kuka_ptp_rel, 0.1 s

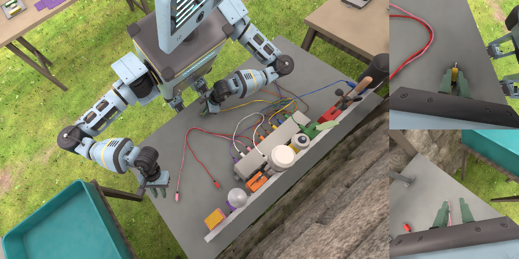R joints 115 86 -91 128 60 -84 82, 443 -468 138, 38 -31 -87, -63 -78 0, 26. L joints 86 19 -92 131 66 -69 -10, 212 -54 17, -25 -43 -87, -87 50 0, 13. Torso joints 414. Base. Camera 681 -303 972, -40 14 -90, 61 78 -16

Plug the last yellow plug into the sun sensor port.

L: PTP_REL {A1 0.74, A2 -0.22, A3 0.82, A4 0.64, A5 0.99, A6 -0.64, A7 0.67}
L: GRIP(0.0)
